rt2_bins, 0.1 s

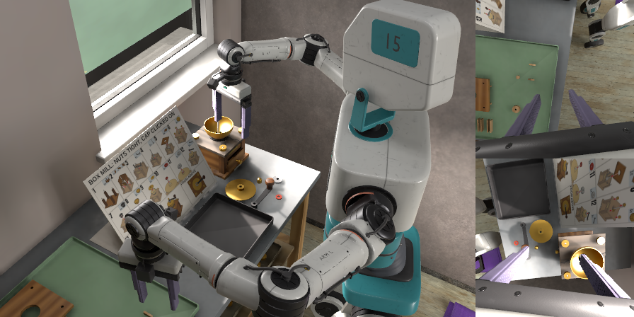R 476 -264 228, 0 1 -100, 84 -54 -1, 116. L 470 399 227, 0 0 -100, -100 3 0, 64. Base. Camera 137 1009 1215, 18 -74 -65, -97 -24 0

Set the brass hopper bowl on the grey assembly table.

0 140 114 131 128 128 137 20 128 128 128 128 128 128 128 128 128 128
